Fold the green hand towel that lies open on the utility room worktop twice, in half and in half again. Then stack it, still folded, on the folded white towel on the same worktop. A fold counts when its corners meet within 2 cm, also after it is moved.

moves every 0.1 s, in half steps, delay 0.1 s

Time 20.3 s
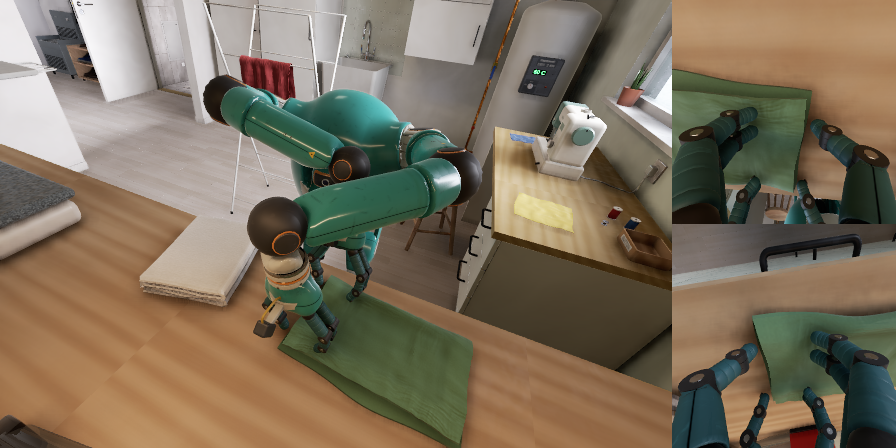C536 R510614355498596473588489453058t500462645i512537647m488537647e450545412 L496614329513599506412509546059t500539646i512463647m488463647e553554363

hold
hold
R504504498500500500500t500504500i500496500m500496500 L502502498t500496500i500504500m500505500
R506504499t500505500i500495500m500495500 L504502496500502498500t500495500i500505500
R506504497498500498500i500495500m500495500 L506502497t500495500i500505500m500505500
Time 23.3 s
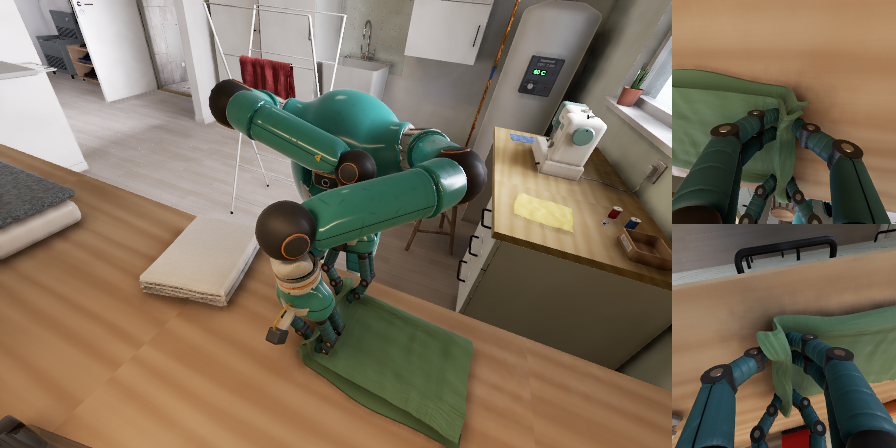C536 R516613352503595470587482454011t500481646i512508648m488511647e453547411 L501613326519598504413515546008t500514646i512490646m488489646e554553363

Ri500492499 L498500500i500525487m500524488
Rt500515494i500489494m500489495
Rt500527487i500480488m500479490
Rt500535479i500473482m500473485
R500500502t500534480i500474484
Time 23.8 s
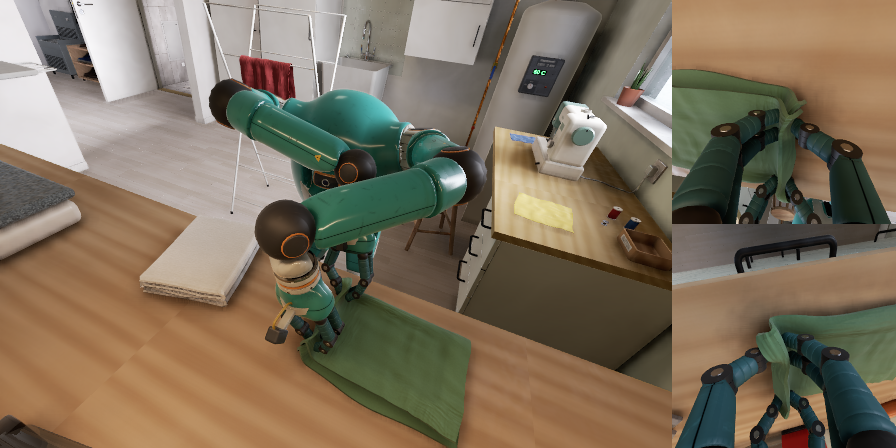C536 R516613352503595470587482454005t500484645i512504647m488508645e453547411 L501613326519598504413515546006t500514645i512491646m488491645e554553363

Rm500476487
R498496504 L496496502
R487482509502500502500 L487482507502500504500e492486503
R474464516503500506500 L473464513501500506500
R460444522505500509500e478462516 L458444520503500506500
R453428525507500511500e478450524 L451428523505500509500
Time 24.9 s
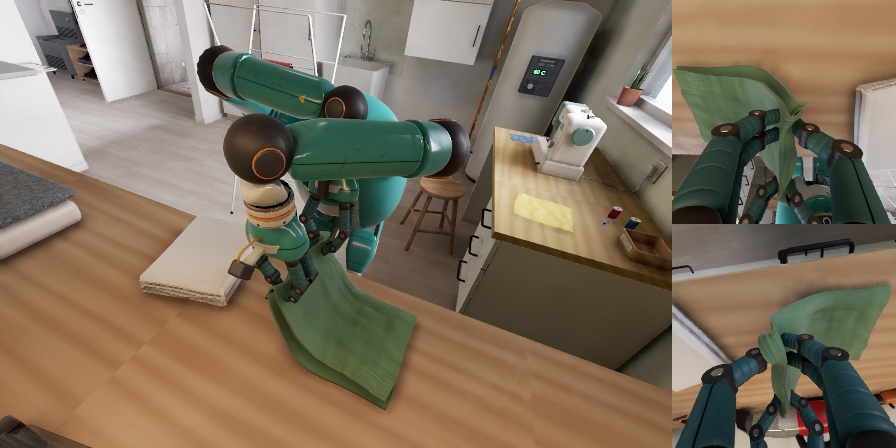C536 R503588359493597476588495454004t500484645i512504646m488507645e448533418 L489589333507599509412502547005t500514646i512492645m488491645e546543368

R549532475488498477500e497520490 L549530473498500496500
R557554470487496473500e496532483 L560552466497500494500
R555556471486496475500 L557556470497500494500
R544544480490496479500t500532481 L545542476
R531528489491498485500 L530526485498500498500
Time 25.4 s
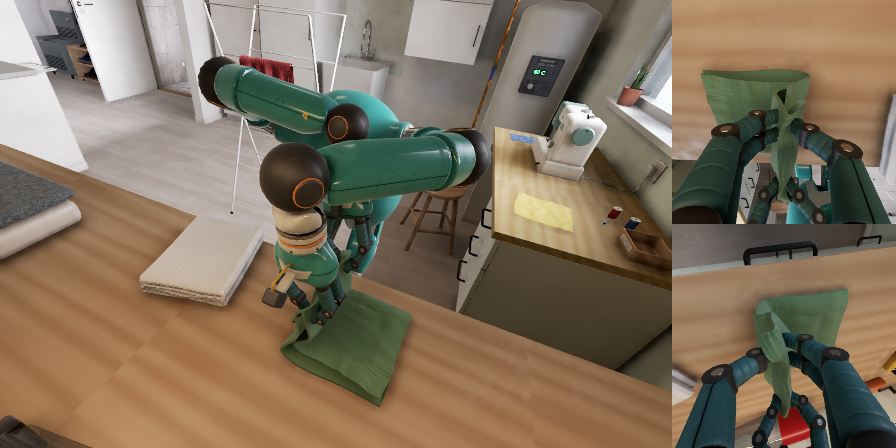C536 R514597353510594467587476457004t500484645i512504647m488507645e448539415 L501597327511599507412506547005t500514646i512492645m488491645e555547365

R515514493 L513512493
hold
R502502500
hold
L500500500
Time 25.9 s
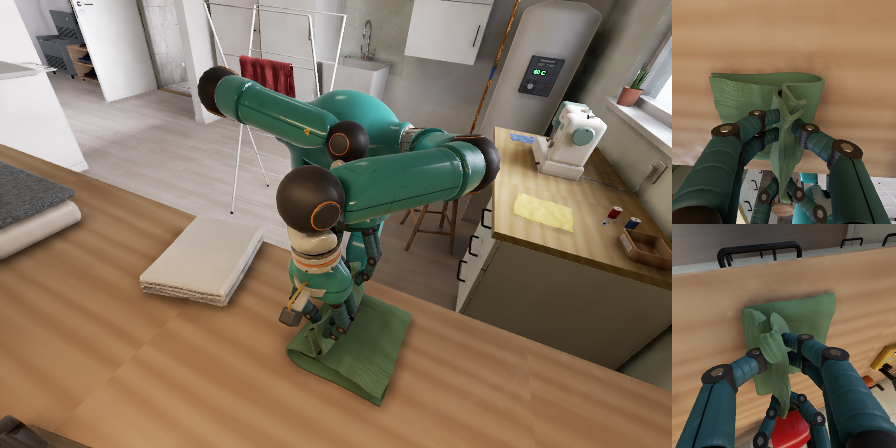C536 R518600351516592464586469459004t500485644i512504647m488508645e447542413 L504601325512599506412507547005t500514646i512492645m488491645e558548365

hold
R504500496497498492500 L507502495500498498500
R511502493492494483500 L515504487499498494500
R513504489488494477500 L520506484497498494500
R515506489486494475500 L522508482497496494500
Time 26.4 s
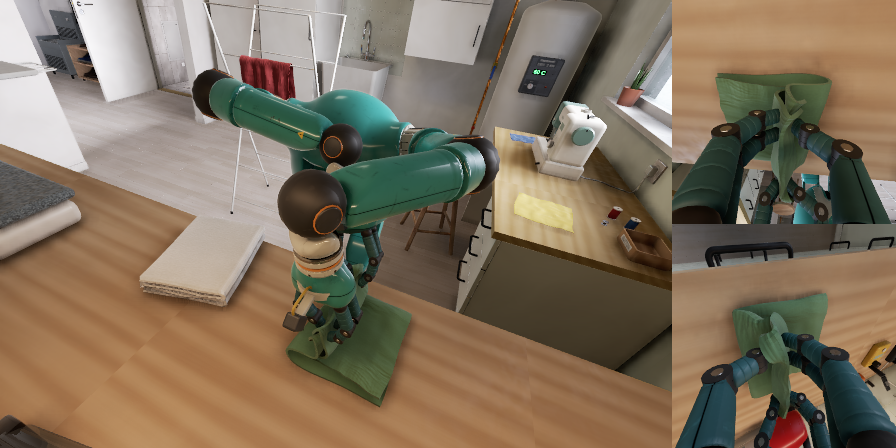C536 R520601349525588460584460463004t500485644i512504647m488508646e445543413 L507601323515599506412510547005t500514646i512492646m488491645e558548365

R515508489488494479500e472516499 L524512482497496494500
R515512491492494483500m500475486 L521514486499498494500
R515518493493496487500 L517518488
R513522495 L513522491
R508516497 L509516495
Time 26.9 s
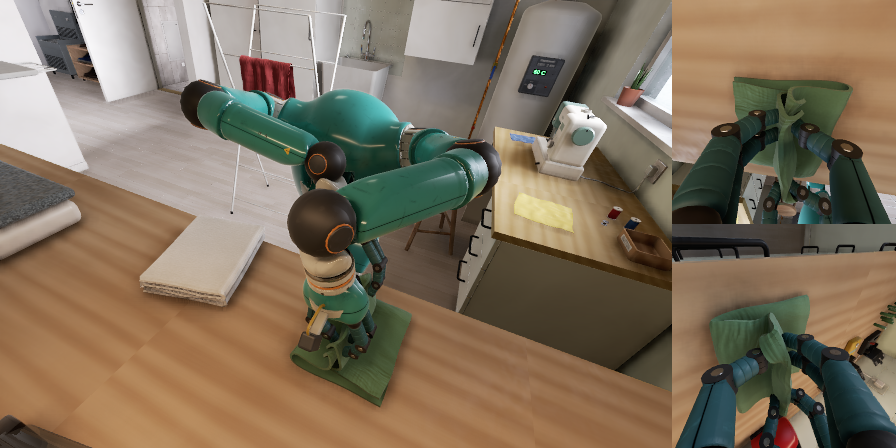C536 R524604346540579454577444470004t500485644i512504647m488509646e438549412 L512606319519598505412515545005t500514645i512491646m488491645e560551364

hold
L500502498
hold
Rt500531482 Li500524487
R504500500t500526486i500480488m500480489 L502500498t500472483i500519490m500518491
R506498501t500511495i500498495m500495496 L504498496t500489494i500504497m500503498
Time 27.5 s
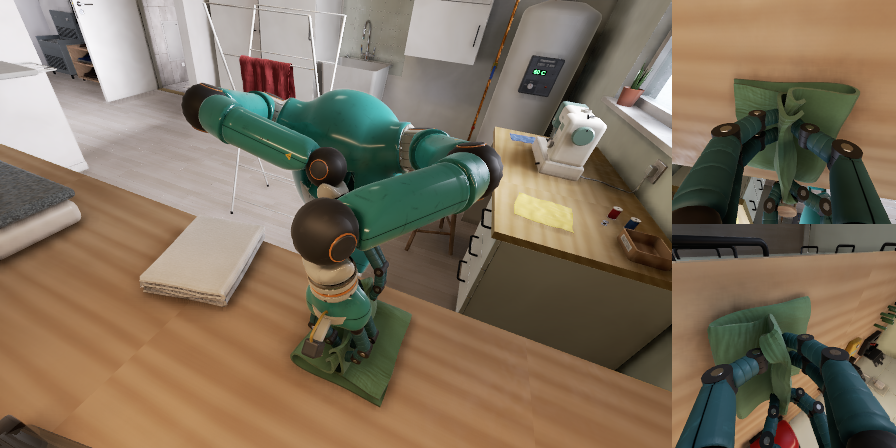C536 R525605346540579454577444470004t500485644i512504647m488509646e439550412 L513607319519598505412515545005t500514645i512491646m488491645e560551364

R506496501t500495501i500514500m500510500 L504498496t500506499i500489500m500489501
R506496499t500490502i500517500m500513500 L504498496t500510500i500486501m500487501
R506496499t500488502i500517500m500512500 L504498496t500511500i500486501m500488501
R504496498t500492501i500510500m500508500 L506500497i500492501
R504496498t500498500i500503500m500503500 L506500497t500502500i500498500m500498500
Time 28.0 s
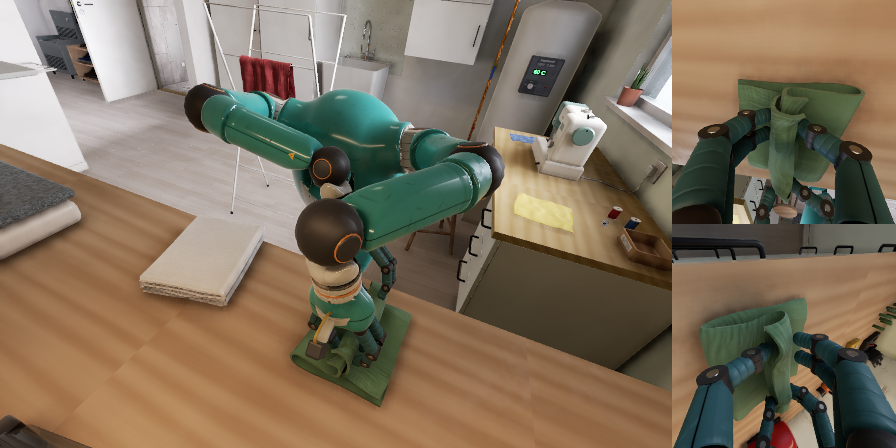C536 R526604346540579454577444470026t500477645i512520646m488521646e440550412 L514606318519598505412515545027t500523645i512479646m488479646e561551364

R504496496m500499500 L506500497
Rm500499500 Lm500501500
Rt500501500
L500500502498500500500
hold
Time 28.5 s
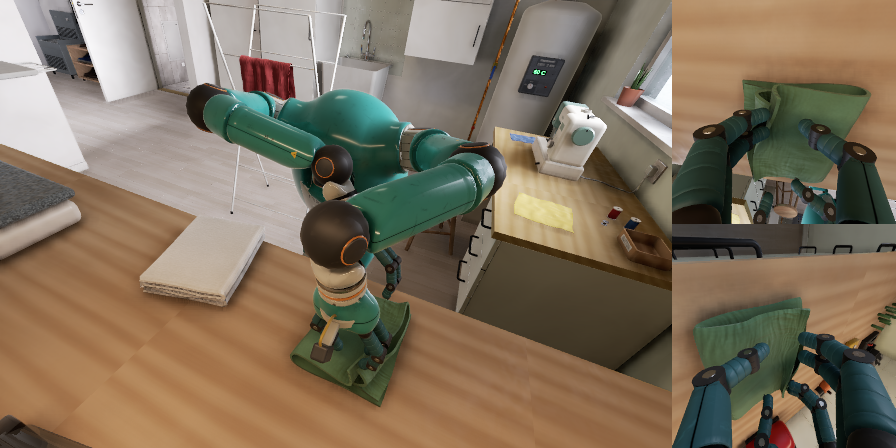C536 R527604345540579454577444470031t500475645i512523646m488523646e441550412 L515606318519598504412515544031t500525645i512476646m488477646e562551364

L500498500
hold
hold
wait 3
R506498497t500494500i500506500m500506500 L507500495t500506500i500494500m500493500
R517498494t500485500i500514500m500515500 L517500492t500514500i500486500m500485500
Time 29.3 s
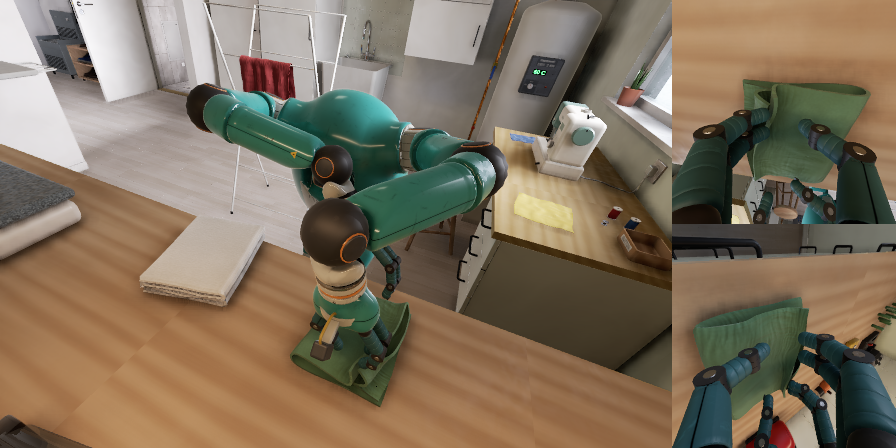C536 R527604345540579454577444470030t500476645i512523646m488523646e441550412 L515606318519598504412515544031t500525645i512476646m488477647e562551364

R527498489i500514500 L529502487
R536498483 L536502483t500509500i500491500
R540498482 L540500480
R542498482e551504495 L542500480
R542498480 L546502480
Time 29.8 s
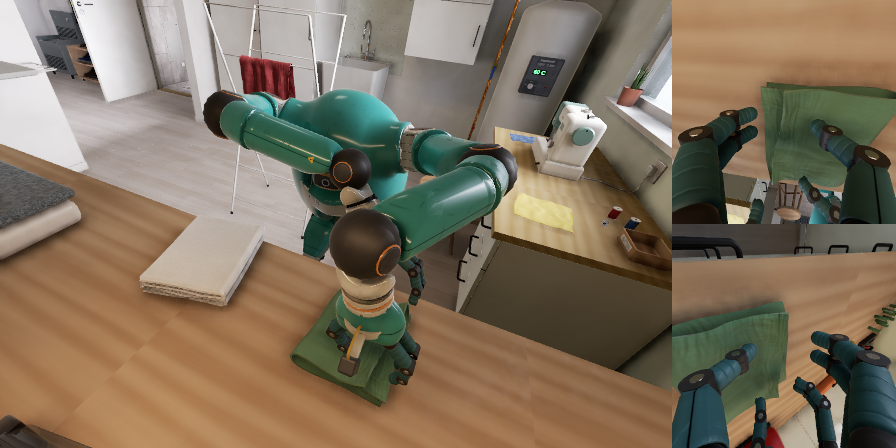C536 R536603341540580455577444470059t500461645i512538646m488538646e450552410 L524606313519598504412515544059t500539645i512463647m488462646e566551364

R544498478 L546502478
R544498480 L544502478
R540496480 L540500480
R534490483 L536494483
R527484489 L527486487
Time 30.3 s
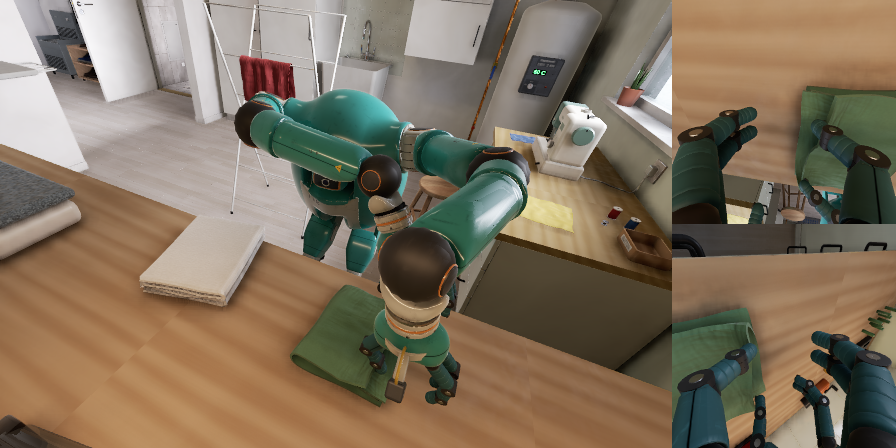C536 R548602335540580455577444470060t500461645i512538646m488538646e467556409 L537606307519598504412515544060t500539645i512463647m488462646e572552364

R515468493 L515468493
R502454498 L502452500
R489450505 L487446507
R481452510e481466506 L479452510e476472504
R477464510 L477464510
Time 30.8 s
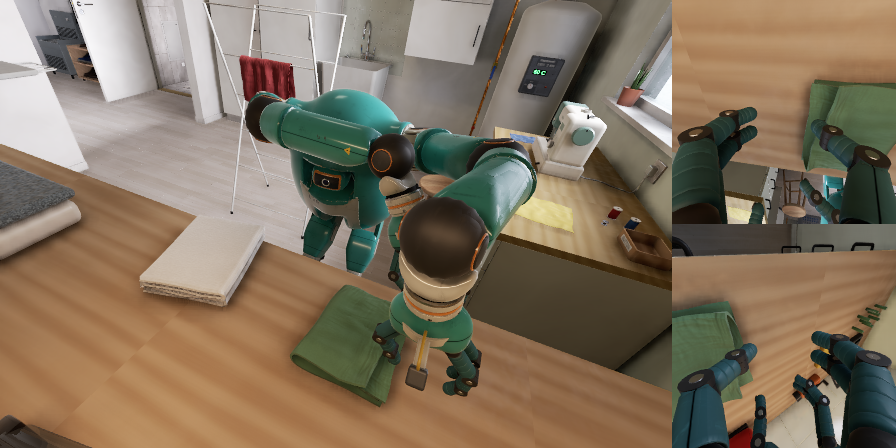C536 R548591336540579454577444470060t500461645i512538646m488538646e469550411 L537595307519598504412515544060t500539645i512463647m488462646e569547365

R479476508 L481478510
R487490505 L487490505
hold
L500500500
hold
L500502500502500502500t500499500i500501500m500501500
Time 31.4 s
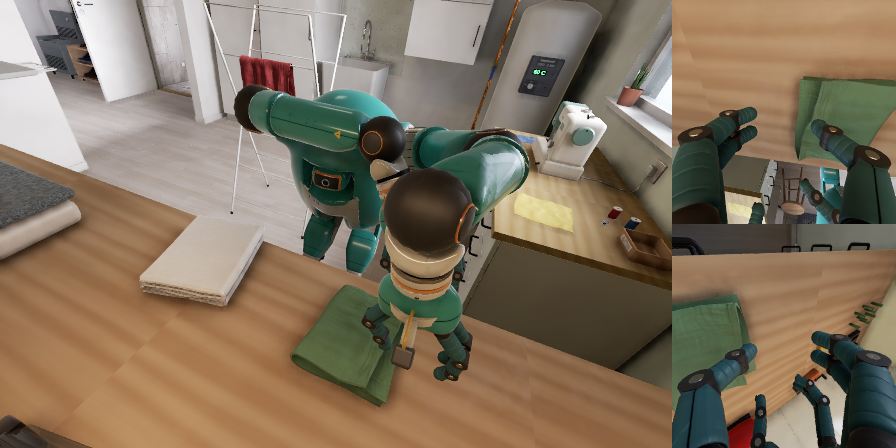C536 R545587337540579454577444471060t500461645i512538646m488538646e465548411 L534591308519598504412515544060t500539645i512463647m488462646e567546366

L492512499503500508500
R500500500 L482526498502498516500
L474538495504498524500
L468544497505500529500
L468544497505500529500
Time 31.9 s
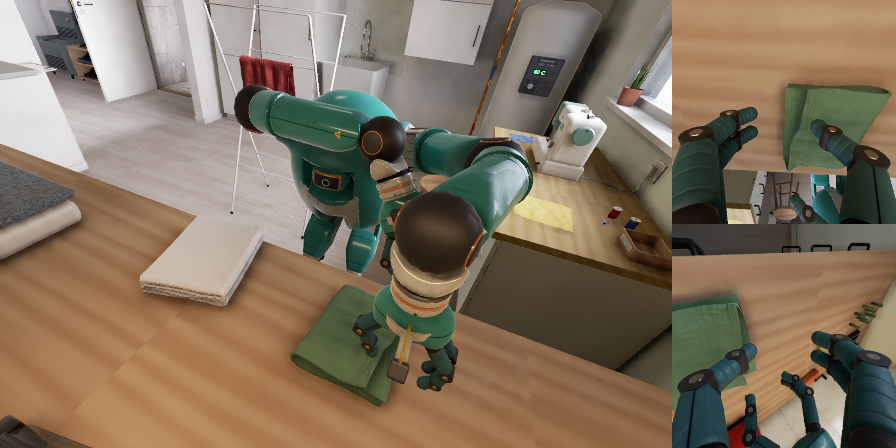C536 R545587337540579454577444471060t500461645i512538646m488538646e465548411 L528599308502600507410498544058t500538645i512463647m488463647e570550364

L474542495503500526500
L484536496502500516500
L492530499
L496528502
L498526500
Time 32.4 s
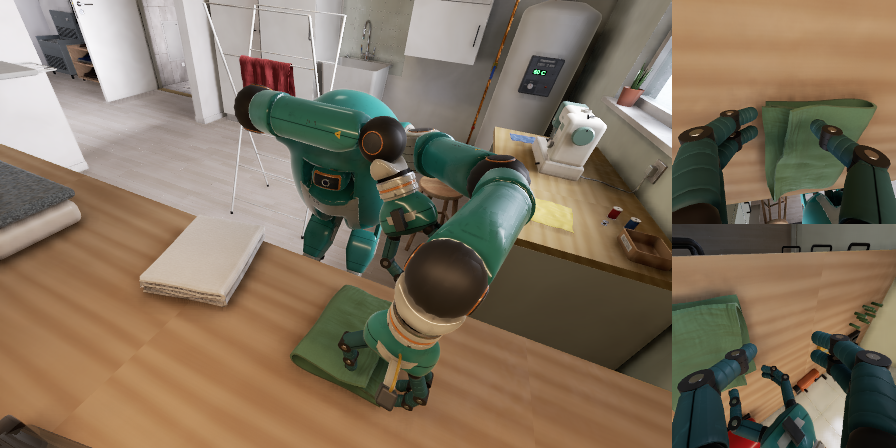C536 R545587337540579454577444471060t500461645i512538646m488538646e465548411 L524608308489599510411486544058t500538645i512463647m488463647e573555363

L500526498
L500524500
hold
L502504500
hold
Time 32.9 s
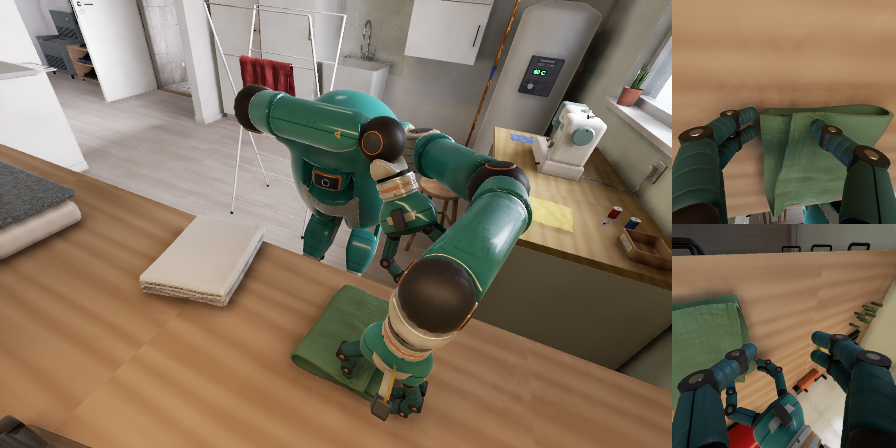C536 R545587337540579454577444471060t500461645i512538646m488538646e465548411 L524613308489599510411486544058t500538645i512463647m488463647e574558363

hold
L498500500500500502500t500496500i500504500m500504500
L496500502t500495500i500505500m500505500
L494500503502500502500i500505500m500505500
L494500503502500504500t500494499i500505499m500505499
L496502502502500504500t500480495i500515497m500515497
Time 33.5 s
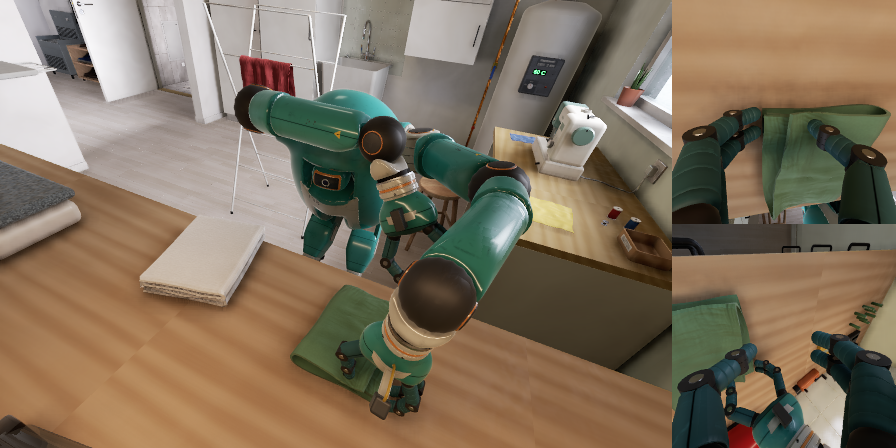C536 R545587337540579454577444471060t500461645i512538646m488538646e465548411 L523613308488599510411485544051t500535645i512467647m488467647e574558363

L496500502502500502500t500471490i500522494m500523494
L496500502502500502500t500479494i500517496m500517496
L496500502502500504500t500493499i500509499m500508499
Lt500502504i500501502m500501502
Lt500504504i500499502m500500502
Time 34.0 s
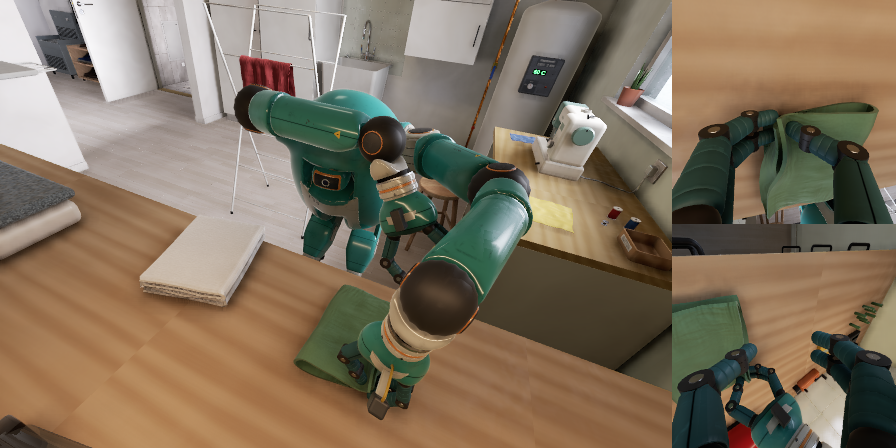C536 R545587337540579454577444471060t500461645i512538646m488538646e465548411 L521613309484598512412481543008t500511640i512486643m488485643e574559363

Lt500504503
Lt500503502i500499501m500500501
Lt500503502i500499501m500499501
Li500499501
Lt500502501
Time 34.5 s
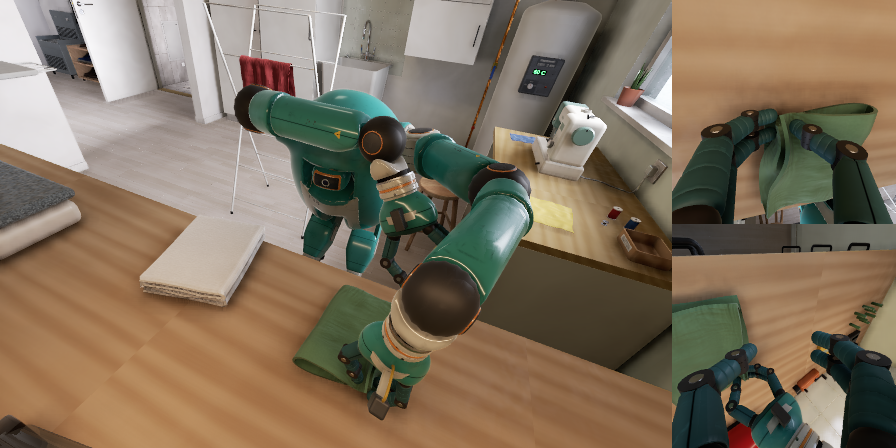C536 R545587337540579454577444471060t500461645i512538646m488538646e465548411 L522613309484598512412481543014t500515644i512484645m488484646e574559363

hold
Lt500502501
hold
Lt500504501i500497501m500497501
L502500498t500512501i500489501m500489501
L504500498t500519501i500481501m500481501
L506500499t500519500i500481500m500481500
L506498497t500515500
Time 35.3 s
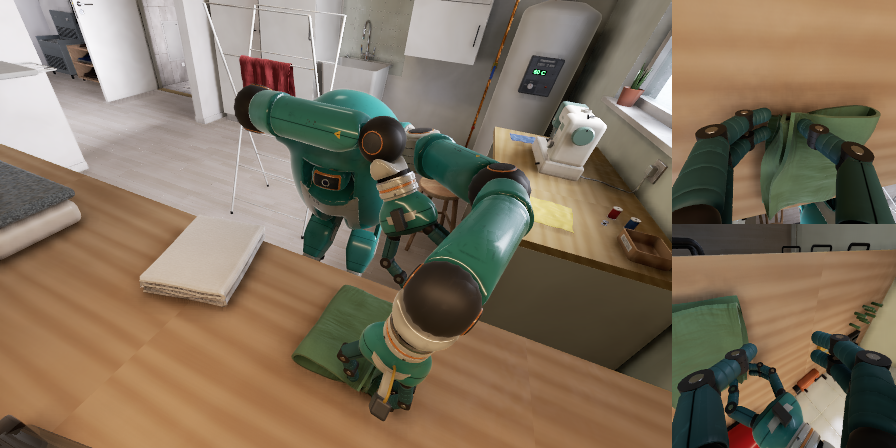C536 R545587337540579454577444471060t500461645i512538646m488538646e465548411 L522613308484598512412481543035t500527646i512475647m488475647e574559363

L506496497
L504492496t500502500m500498500
L506486497
L506480499
L506472499t500499500
